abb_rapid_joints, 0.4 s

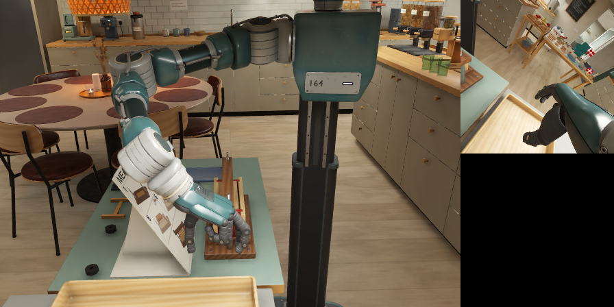R joints 75 57 -89 85 121 -69 -85, 506 -208 178, 1 2 -100, -21 98 2, 74, tips 15 2 125, 23 91 126, 6 91 125, -10 40 66, -21 39 60. Torso joints 809. Base. Camera 1105 -67 622, -91 -16 -38, -17 99 -2
MoveAbsJ [74.7,57.0,-89.4,84.9,121.4,-69.0,-85.3], vmax, fine, tool0;
g_MoveTo 73.8;
Set_thumb [15.1,2.3,124.6];
Set_index [23.5,91.2,125.8];
Set_middle [6.3,91.1,125.4];
Set_ring [-9.8,39.9,66.0];
Set_little [-21.1,39.5,59.5];
Set_torso [808.6];
Set_base [0.0,0.0,0.0];

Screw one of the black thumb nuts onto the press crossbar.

MoveAbsJ [70.1,67.9,-86.7,80.1,124.3,-64.1,-84.1], vmax, fine, tool0;
Set_thumb [15.2,2.4,124.6];
Set_index [23.4,91.4,125.8];
Set_middle [6.2,91.4,125.3];
Set_ring [-9.9,40.1,65.2];
Set_little [-21.5,39.7,58.9];
Set_torso [807.4];
Set_base [-0.1,0.0,0.0];
